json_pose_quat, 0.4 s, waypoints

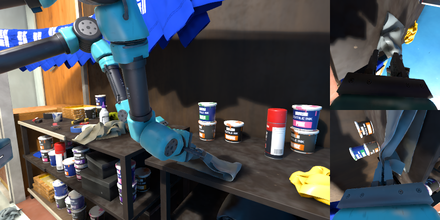R 740 -16 778, 78 49 -39, -33 -22 -92, 3. L 715 106 771, 52 -62 -58, 39 -43 81, 32. Camera 437 -517 999, 38 91 -14, 92 -39 -2
{"right": {"position": [0.740, -0.016, 0.778], "rotation": [0.481, -0.734, 0.398, -0.267], "gripper": 0.003}, "left": {"position": [0.715, 0.106, 0.771], "rotation": [0.431, 0.833, 0.311, 0.151], "gripper": 0.032}}

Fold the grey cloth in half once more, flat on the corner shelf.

{"right": {"position": [0.740, -0.017, 0.785], "rotation": [0.477, -0.737, 0.401, -0.264], "gripper": 0.000}}
